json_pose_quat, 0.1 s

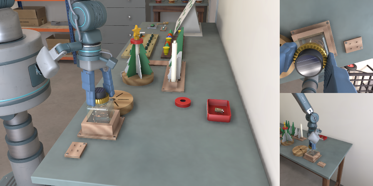R 471 -286 113, -4 -6 -100, -55 -83 8, 58. Base. Camera 721 -983 500, -13 88 -45, 99 14 -3
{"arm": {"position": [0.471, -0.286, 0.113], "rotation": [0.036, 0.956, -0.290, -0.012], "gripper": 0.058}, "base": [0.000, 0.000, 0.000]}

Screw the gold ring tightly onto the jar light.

{"arm": {"position": [0.470, -0.286, 0.112], "rotation": [0.036, 0.950, -0.310, -0.013], "gripper": 0.048}}
